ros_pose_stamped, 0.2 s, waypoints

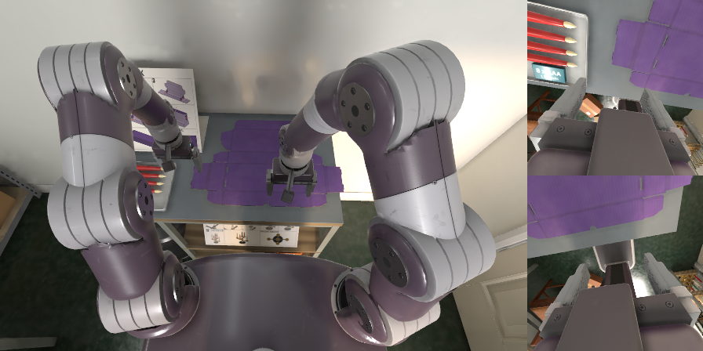R 345 -58 185, 0 0 -100, 0 -100 0, 94. L 440 263 145, 0 0 -100, 0 -100 0, 94. Base. Head 2 59. Camera 11 3 816, 52 1 -86, 3 -100 0
right_pose: {position: {x: 0.3451, y: -0.0582, z: 0.1850}, orientation: {x: 1.000, y: 0.000, z: -0.002, w: 0.001}}
right_gripper: {position: 0.0940}
left_pose: {position: {x: 0.4397, y: 0.2630, z: 0.1452}, orientation: {x: 1.000, y: 0.000, z: -0.001, w: 0.001}}
left_gripper: {position: 0.0940}
base: {forward: 0.0000, left: 0.0000, turn_left: 0.000}
head: {pan: 0.027, tilt: 1.028}

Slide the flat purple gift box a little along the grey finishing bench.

right_pose: {position: {x: 0.3451, y: -0.0587, z: 0.1593}, orientation: {x: 1.000, y: 0.000, z: -0.001, w: 0.001}}
left_pose: {position: {x: 0.4396, y: 0.2625, z: 0.1193}, orientation: {x: 1.000, y: 0.000, z: -0.001, w: 0.001}}
base: {forward: 0.0001, left: 0.0001, turn_left: 0.000}
